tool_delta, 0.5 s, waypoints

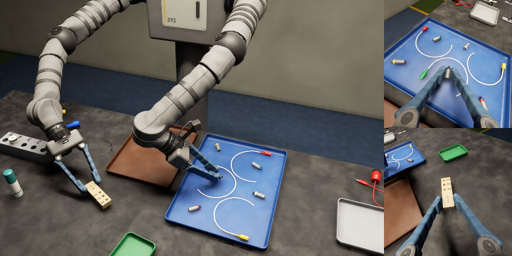R -304 766 681, 54 63 -56, -72 0 -69, 29. L 60 763 717, 73 69 0, 1 -1 -100, 11. Camera 1651, 0 63 77, 100 1 0

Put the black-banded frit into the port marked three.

R537461471500500500491 L495476477501456488489
